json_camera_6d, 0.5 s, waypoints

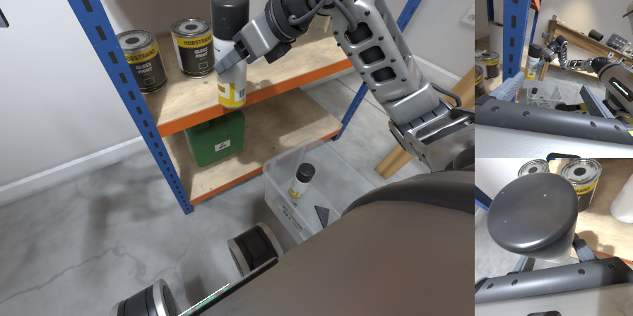R -11 -197 415, -62 10 78, 54 -67 51, 65. L -268 -124 204, 94 -16 30, 32 68 -66, 110. Camera 880, 0 -59 -81
{"right": {"position": [-0.011, -0.197, 0.415], "rotation": [-0.574, -0.735, -0.362, 0.541, -0.672, 0.507], "gripper": 0.065}, "left": {"position": [-0.268, -0.124, 0.204], "rotation": [0.098, -0.719, -0.688, 0.320, 0.677, -0.663], "gripper": 0.110}}

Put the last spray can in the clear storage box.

{"right": {"position": [0.073, -0.136, 0.476], "rotation": [-0.548, -0.780, -0.302, 0.597, -0.618, 0.512], "gripper": 0.055}, "left": {"position": [-0.268, -0.124, 0.204], "rotation": [0.098, -0.719, -0.688, 0.321, 0.677, -0.663], "gripper": 0.110}}
